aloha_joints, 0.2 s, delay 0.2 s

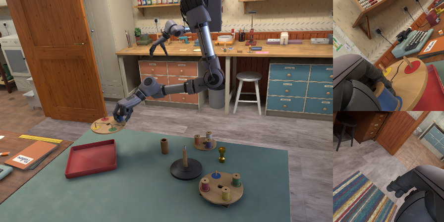R joints -33 53 138 18 -62 43, 351 -360 276, 0 0 -100, 100 0 0, 96, tips 15 -12 123, 26 105 124, 5 106 125, -16 106 122, -40 102 103. L joints -20 10 103 -44 -45 67, 404 410 165, 30 24 -92, -73 -57 -38, 31, tips 15 -23 124, 22 -69 125, 5 -69 125, -12 -43 56, -28 -40 51. Torso joints 631. Base. Camera -58 1485 763, 19 -87 -45, -98 -16 -9
[-0.356, 0.181, 1.799, -0.761, -0.777, 1.171, 0.32, 0.015, -0.023, 0.124, 0.022, -0.069, 0.125, 0.005, -0.069, 0.125, -0.012, -0.043, 0.056, -0.028, -0.040, 0.051, -0.583, 0.929, 2.417, 0.311, -1.074, 0.750, 1.00, 0.015, -0.012, 0.123, 0.026, 0.105, 0.124, 0.005, 0.106, 0.125, -0.016, 0.106, 0.122, -0.040, 0.102, 0.103, 0.631, 0.000, 0.000, 0.000]

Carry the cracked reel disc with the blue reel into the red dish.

[-0.360, 0.184, 1.802, -0.762, -0.774, 1.176, 0.17, 0.016, -0.041, 0.120, 0.022, -0.060, 0.123, 0.005, -0.061, 0.123, -0.012, -0.043, 0.056, -0.028, -0.040, 0.051, -0.582, 0.924, 2.418, 0.310, -1.080, 0.745, 1.00, 0.015, -0.012, 0.123, 0.026, 0.105, 0.124, 0.005, 0.106, 0.125, -0.016, 0.106, 0.122, -0.040, 0.102, 0.103, 0.631, 0.041, -0.003, -0.140]
